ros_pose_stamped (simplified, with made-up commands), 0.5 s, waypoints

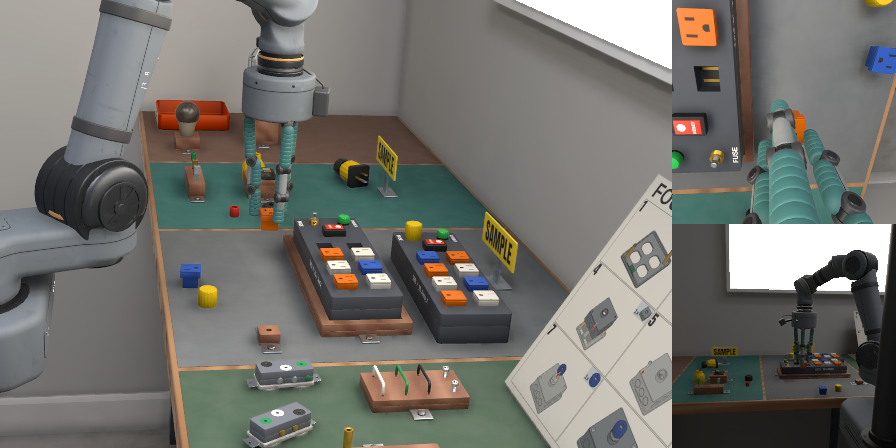R 458 236 915, 0 0 -100, -71 -71 0, 33. Base. Camera 229 -1182 1425, 21 91 -34, 98 -20 7
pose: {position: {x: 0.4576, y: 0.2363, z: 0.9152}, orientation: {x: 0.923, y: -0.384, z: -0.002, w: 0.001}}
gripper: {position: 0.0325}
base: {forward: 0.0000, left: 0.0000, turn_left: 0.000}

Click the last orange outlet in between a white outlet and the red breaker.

pose: {position: {x: 0.5271, y: 0.2128, z: 0.9148}, orientation: {x: 0.765, y: -0.644, z: 0.000, w: -0.002}}
gripper: {position: 0.0210}
base: {forward: 0.0000, left: -0.0002, turn_left: 0.000}
